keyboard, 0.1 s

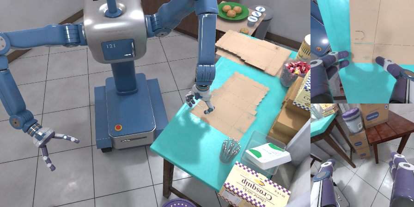R -416 941 469, 74 48 -47, -62 24 -75, 126, tips 0 -75 146, 12 74 147, -12 74 147. L 189 891 675, 1 100 -1, 75 -2 -66, 59, tips 0 39 138, 12 -37 138, -12 -37 138. Camera 1618, -1 78 62, 100 2 0

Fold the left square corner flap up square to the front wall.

L> f2
